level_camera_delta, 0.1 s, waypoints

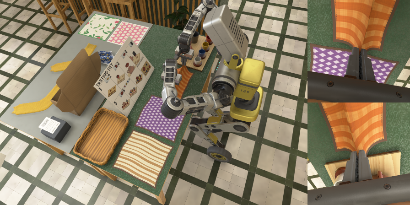R 96 1092 959, 0 100 0, -90 0 43, 3. L 7 1093 774, 0 100 -1, 90 0 -44, 3. Base. Camera 1186, -8 85 52, 100 10 0

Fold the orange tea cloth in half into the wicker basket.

R500464500499501500497 L500464500499501500499 B500500500
